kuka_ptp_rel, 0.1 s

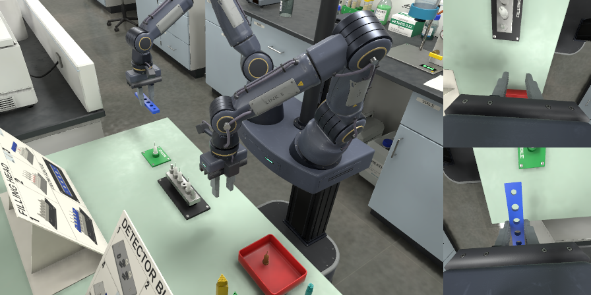R joints 29 22 22 100 -32 61 -85, 441 -332 131, 0 0 -100, 100 4 0, 25. L joints 0 25 11 105 -29 58 -61, 441 187 134, 0 0 -100, -100 -4 0, 34. Torso joints 524. Base. Camera 803 745 778, -43 -67 -61, -85 52 2

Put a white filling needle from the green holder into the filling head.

R: GRIP(0.3)
L: PTP_REL {A1 -2.72, A2 1.96, A3 0.47, A4 -1.30, A5 -0.16, A6 0.52, A7 3.16}
